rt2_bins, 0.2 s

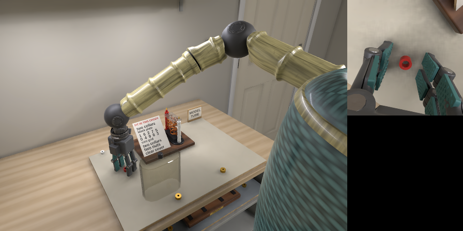R 619 349 32, 0 0 -100, -75 -66 1, 50. Base. Camera -105 398 648, 82 -29 -49, -34 -94 -2

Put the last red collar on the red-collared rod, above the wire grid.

0 128 128 128 128 128 129 142 128 128 128
